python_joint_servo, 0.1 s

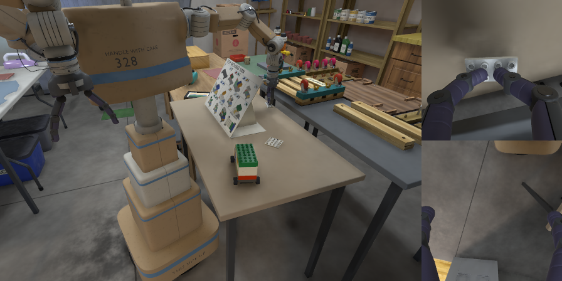R joints -42 143 58 125 -68 29 84, 318 -259 307, 0 0 -100, 0 100 0, 126, tips 0 -74 146, 0 74 147. L joints 77 102 -118 81 -49 9 39, 108 678 51, 0 0 -100, -85 53 0, 6, tips 0 10 146, 0 -12 148. Torso joints 531. Base. Camera 953 -291 604, -70 46 -54, 57 82 -3
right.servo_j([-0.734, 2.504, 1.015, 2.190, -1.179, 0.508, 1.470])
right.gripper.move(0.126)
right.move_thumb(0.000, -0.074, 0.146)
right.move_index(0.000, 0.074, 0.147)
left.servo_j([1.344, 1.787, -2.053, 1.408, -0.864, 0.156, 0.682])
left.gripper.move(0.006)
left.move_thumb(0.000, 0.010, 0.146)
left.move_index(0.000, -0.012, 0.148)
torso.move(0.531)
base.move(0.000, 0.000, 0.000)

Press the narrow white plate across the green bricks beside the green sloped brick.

right.servo_j([-0.734, 2.506, 1.015, 2.189, -1.178, 0.508, 1.470])
left.servo_j([1.330, 1.738, -1.915, 1.518, -0.976, 0.070, 0.540])
left.gripper.move(0.000)
left.move_thumb(0.000, -0.008, 0.138)
left.move_index(0.000, 0.016, 0.133)
